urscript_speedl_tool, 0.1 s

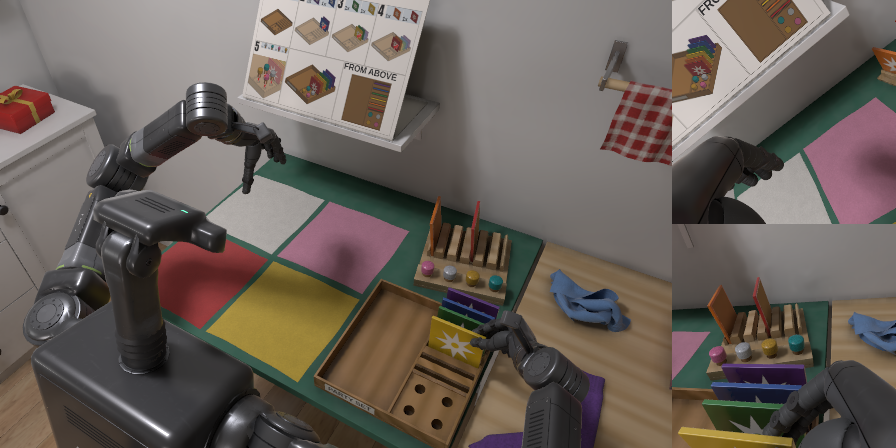R 248 839 597, -58 71 40, 60 5 80, 2, tips 15 37 125, 24 53 126, 6 55 125, -10 43 56, -22 42 51. L -167 643 875, 0 100 0, -51 0 -86, 96, tips 15 12 123, 21 -106 124, 4 -106 125, -13 -107 122, -28 -104 102. Base. Camera 956, -2 67 74, 100 3 0

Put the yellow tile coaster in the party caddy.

speedl(in_tool([0.000, 0.000, 0.000, 0.00, 0.00, 0.00]), a=5) # right
rq_move(255) # right
set_thumb([0.000, 0.000, 0.000]) # right
set_index([0.000, 0.000, 0.000]) # right
set_middle([0.000, 0.000, 0.000]) # right
set_ring([0.000, 0.000, 0.000]) # right
set_little([0.000, 0.000, 0.000]) # right
speedl(in_tool([0.000, 0.000, 0.000, 0.00, 0.00, 0.00]), a=5) # left
rq_move(0) # left
set_thumb([0.000, 0.000, 0.000]) # left
set_index([0.000, 0.000, 0.000]) # left
set_middle([0.000, 0.000, 0.000]) # left
set_ring([0.000, 0.000, 0.000]) # left
set_little([0.000, 0.000, 0.000]) # left
set_base([0.000, 0.000, 0.00])
